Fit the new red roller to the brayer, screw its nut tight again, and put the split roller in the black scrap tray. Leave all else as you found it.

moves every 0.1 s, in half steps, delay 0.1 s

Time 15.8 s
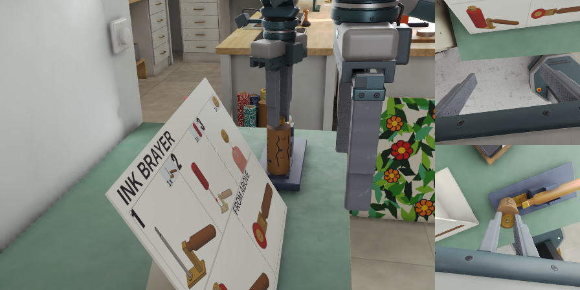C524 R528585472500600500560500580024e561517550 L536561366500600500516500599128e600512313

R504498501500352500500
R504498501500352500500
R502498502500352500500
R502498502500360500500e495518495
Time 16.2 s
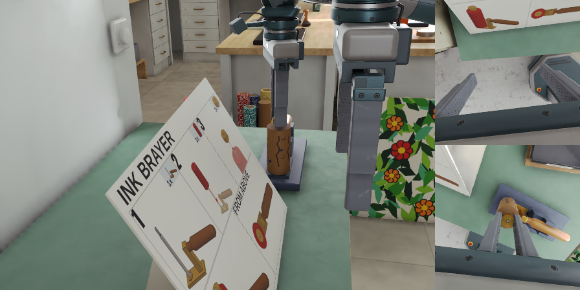C524 R528585471500600500482500598024e560521551 L536561366500600500516500599128e600512313

R502498502500398500500
hold
hold
hold
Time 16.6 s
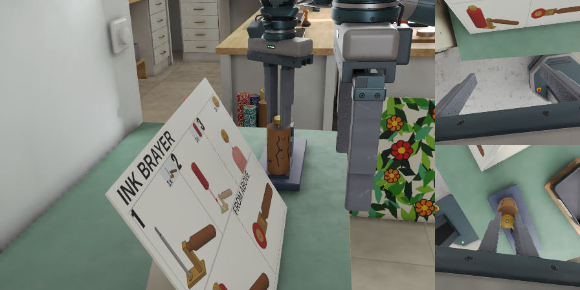C524 R528585471500600499428501569024e560524551 L536561366500600500516500599128e600512313

hold
hold
R504498501502546500510
R504498501502590500509
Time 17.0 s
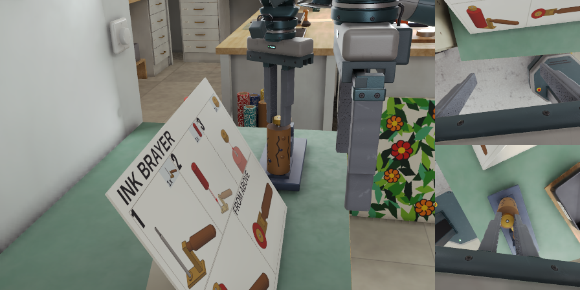C524 R528585471500600499426501567024e560524551 L536561366500600500516500599128e600512313

R504498501500628500500
R502498500500640500500
R502498502500646500500
R502498502500646500500e505474495
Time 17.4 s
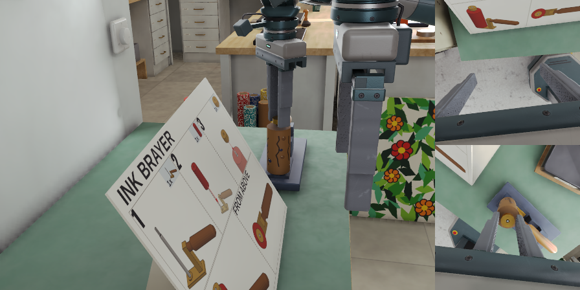C524 R528585471500600500475500597033e560522550 L536561366500600500516500599128e600512313

R502496502500648500500
R503498503500646500500
R504498501500648500500
R502498500500646500500
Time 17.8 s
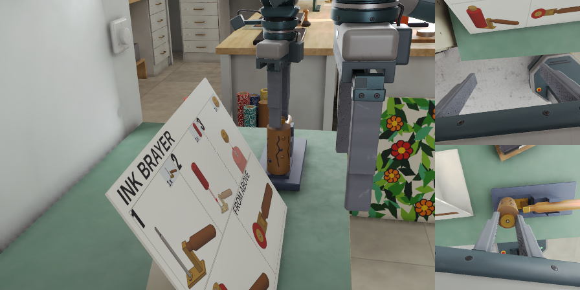C524 R528585472500600500554500584033e561517550 L536561366500600500516500599128e600512313

R502498500500648500500e506474493
R502498502500646500500
R502496502500648502500
R503498503500646502500
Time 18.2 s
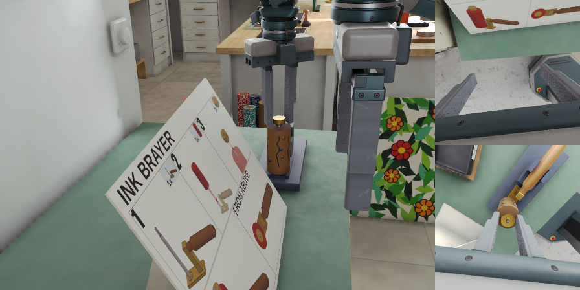C524 R528585471500600501598500518033e562513549 L536561366500600500516500599128e600512313

R502496502500648502500e510466492
R503498503500646500500
R502498500500648500500
R504498501500646500500e511464486
